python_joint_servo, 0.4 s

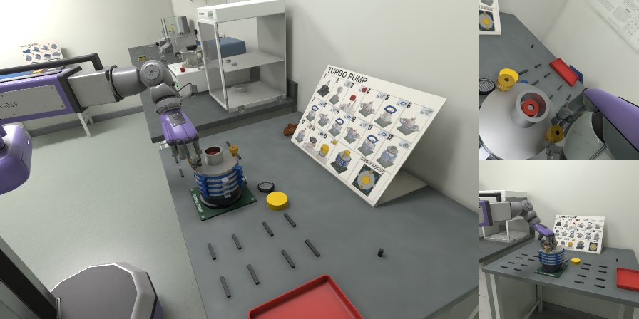R joints 29 92 74 -33 -77 67, 543 -376 153, -1 1 -100, -5 -100 -1, 26, tips 13 26 122, 24 67 123, 7 68 123, -8 31 76, -18 31 67. Torso joints 689. Base. Camera 359 -954 516, 41 73 -54, 83 -55 -11
arm.servo_j([0.502, 1.601, 0.074, -0.584, -1.341, 1.176])
arm.gripper.move(0.026)
arm.move_thumb(0.013, 0.026, 0.122)
arm.move_index(0.024, 0.067, 0.123)
arm.move_middle(0.007, 0.068, 0.123)
arm.move_ring(-0.008, 0.031, 0.076)
arm.move_little(-0.018, 0.031, 0.067)
torso.move(0.689)
base.move(0.000, 0.000, 0.000)

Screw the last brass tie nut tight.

arm.servo_j([0.647, 1.602, 0.028, -0.120, -0.969, 0.203])
arm.gripper.move(0.017)
arm.move_thumb(0.015, 0.031, 0.122)
arm.move_index(0.024, 0.062, 0.123)
arm.move_middle(0.006, 0.063, 0.123)
arm.move_ring(-0.008, 0.031, 0.077)
arm.move_little(-0.018, 0.032, 0.071)
